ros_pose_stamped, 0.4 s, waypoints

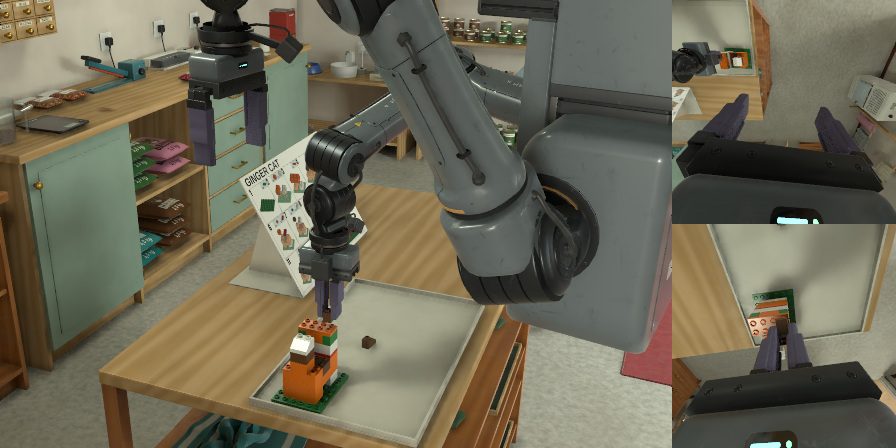R 457 -38 160, 0 0 -100, -98 -19 0, 14. L 440 230 533, 0 0 -100, 0 100 0, 94. Base. Camera -202 997 831, 49 -78 -38, -85 -53 0
right_pose: {position: {x: 0.4573, y: -0.0378, z: 0.1604}, orientation: {x: 0.772, y: -0.636, z: 0.000, w: 0.000}}
right_gripper: {position: 0.0144}
left_pose: {position: {x: 0.4399, y: 0.2300, z: 0.5326}, orientation: {x: 0.000, y: -1.000, z: 0.000, w: 0.000}}
left_gripper: {position: 0.0940}
base: {forward: 0.0000, left: 0.0000, turn_left: 0.000}

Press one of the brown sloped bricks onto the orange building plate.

right_pose: {position: {x: 0.4561, y: -0.0349, z: 0.1594}, orientation: {x: 0.755, y: -0.656, z: 0.000, w: 0.000}}
right_gripper: {position: 0.0000}
left_pose: {position: {x: 0.4401, y: 0.2300, z: 0.5327}, orientation: {x: 0.000, y: -1.000, z: 0.000, w: 0.000}}
